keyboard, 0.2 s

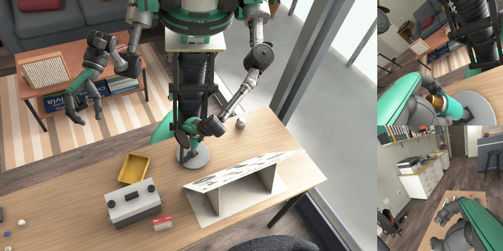R -248 613 472, 34 66 -67, -89 -1 -45, 27, tips 15 26 125, 24 67 126, 7 68 126, -10 40 66, -21 39 59. L 67 947 652, -1 100 1, 64 1 -77, 40, tips 16 -18 125, 24 -73 125, 6 -73 125, -10 -43 56, -22 -42 51. Base. Camera 1109, 4 80 60, 100 -4 0

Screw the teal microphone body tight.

L> s1 q7 thumb 1 8 1 index 0 -4 0 middle 0 -4 1
